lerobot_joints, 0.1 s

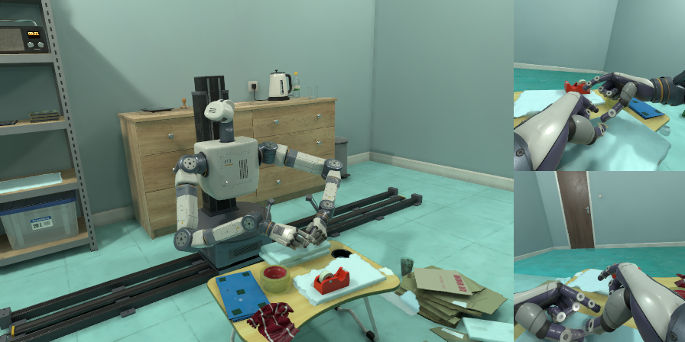R joints 32 18 -36 100 26 -42 55, 631 25 359, 26 73 -63, 94 -4 34, 53, tips 10 1 124, 21 93 125, 6 45 63, -10 43 56, -22 42 51. L joints 67 48 -92 96 -5 7 129, 580 42 331, -5 -83 -56, -91 27 -31, 10, tips 13 -43 123, 12 -91 127, 6 -45 62, -10 -43 56, -22 -42 51. Torso joints 87. Base. Camera 1568 -718 978, -83 48 -27, 51 86 -5
{"right_j1.pos": 32.1, "right_j2.pos": 17.5, "right_j3.pos": -36.4, "right_j4.pos": 100.2, "right_j5.pos": 26.5, "right_j6.pos": -42.3, "right_j7.pos": 55.1, "right_grip.pos": 56, "right_thumb_x.pos": 9.7, "right_thumb_y.pos": 0.8, "right_thumb_z.pos": 124.0, "right_index_x.pos": 21.2, "right_index_y.pos": 93.1, "right_index_z.pos": 125.5, "right_middle_x.pos": 6.3, "right_middle_y.pos": 45.2, "right_middle_z.pos": 62.6, "right_ring_x.pos": -10.2, "right_ring_y.pos": 42.8, "right_ring_z.pos": 56.1, "right_little_x.pos": -22.0, "right_little_y.pos": 41.9, "right_little_z.pos": 50.7, "left_j1.pos": 67.4, "left_j2.pos": 47.8, "left_j3.pos": -91.9, "left_j4.pos": 95.9, "left_j5.pos": -5.4, "left_j6.pos": 7.5, "left_j7.pos": 128.7, "left_grip.pos": 10, "left_thumb_x.pos": 13.3, "left_thumb_y.pos": -43.0, "left_thumb_z.pos": 123.2, "left_index_x.pos": 11.5, "left_index_y.pos": -90.9, "left_index_z.pos": 127.0, "left_middle_x.pos": 6.3, "left_middle_y.pos": -45.2, "left_middle_z.pos": 62.4, "left_ring_x.pos": -10.2, "left_ring_y.pos": -42.7, "left_ring_z.pos": 55.5, "left_little_x.pos": -21.7, "left_little_y.pos": -42.2, "left_little_z.pos": 50.7, "t1.pos": 86.7, "forward.pos": 0.0, "left.pos": 0.0, "turn_left.pos": 0.0}

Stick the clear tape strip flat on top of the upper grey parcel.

{"right_j1.pos": 31.6, "right_j2.pos": 17.5, "right_j3.pos": -36.5, "right_j4.pos": 99.8, "right_j5.pos": 26.3, "right_j6.pos": -41.5, "right_j7.pos": 54.8, "right_grip.pos": 56, "right_thumb_x.pos": 9.4, "right_thumb_y.pos": 0.5, "right_thumb_z.pos": 124.4, "right_index_x.pos": 21.2, "right_index_y.pos": 93.2, "right_index_z.pos": 125.4, "right_middle_x.pos": 6.3, "right_middle_y.pos": 44.5, "right_middle_z.pos": 63.1, "right_ring_x.pos": -10.6, "right_ring_y.pos": 42.3, "right_ring_z.pos": 55.9, "right_little_x.pos": -21.3, "right_little_y.pos": 41.1, "right_little_z.pos": 51.4, "left_j1.pos": 67.5, "left_j2.pos": 47.8, "left_j3.pos": -91.9, "left_j4.pos": 95.9, "left_j5.pos": -5.4, "left_j6.pos": 7.5, "left_j7.pos": 128.7, "left_grip.pos": 11, "left_thumb_x.pos": 13.3, "left_thumb_y.pos": -43.1, "left_thumb_z.pos": 123.2, "left_index_x.pos": 11.5, "left_index_y.pos": -92.9, "left_index_z.pos": 127.0, "left_middle_x.pos": 6.3, "left_middle_y.pos": -45.2, "left_middle_z.pos": 62.4, "left_ring_x.pos": -10.4, "left_ring_y.pos": -42.6, "left_ring_z.pos": 55.7, "left_little_x.pos": -21.8, "left_little_y.pos": -42.2, "left_little_z.pos": 51.0, "t1.pos": 86.7, "forward.pos": 0.0, "left.pos": 0.1, "turn_left.pos": 0.0}
